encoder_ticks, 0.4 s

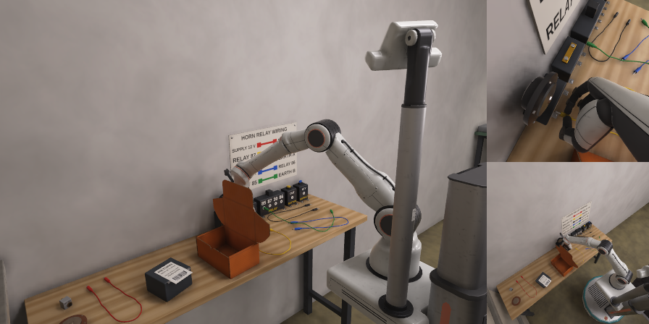R joints -21 40 83 -22 54 104, 727 259 39, 20 58 -79, 8 -82 -57, 0, tips 25 53 154, 30 78 157, 9 64 89, -14 61 79, -32 60 72. Torso joints 480. Base. Camera -528 894 761, 83 -48 -28, -51 -86 -5
1812,2508,2994,1793,2659,3237,0,25,53,154,30,78,157,9,64,89,-14,61,79,-32,60,72,480,0,0,2048

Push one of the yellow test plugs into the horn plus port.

1815,2522,2970,1792,2669,3231,1,28,66,147,29,67,151,9,64,88,-14,62,78,-31,60,71,480,0,0,2048
